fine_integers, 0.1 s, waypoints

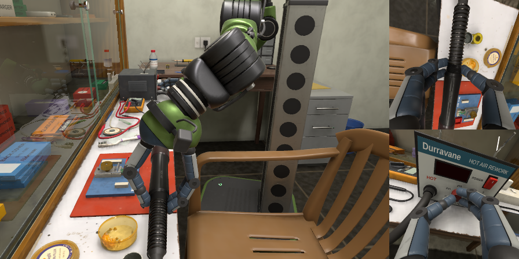R 447 -68 44, 94 32 -14, 34 -87 35, 2, tips 0 -5 141, 12 12 146, -12 16 148. L 150 808 90, 12 24 -96, 91 36 21, 20, tips 0 19 144, 12 -18 146, -12 -20 145. Base. Camera 23 1133 348, 20 -90 -38, -98 -22 2
44735,-6813,4395,22124,7911,20462,247,0,-538,14053,1151,1247,14615,-1152,1591,14773,14979,80757,9047,-17116,-25623,-4223,2034,0,1858,14418,1152,-1776,14572,-1151,-1995,14529,0,0,0

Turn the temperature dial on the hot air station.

45169,-6920,4395,28764,-3167,22963,0,0,807,13366,1152,-695,13701,-1152,-792,13716,15114,80764,9079,-17220,-25590,-4144,562,0,-807,13181,1151,776,13302,-1151,753,13272,77,46,-7
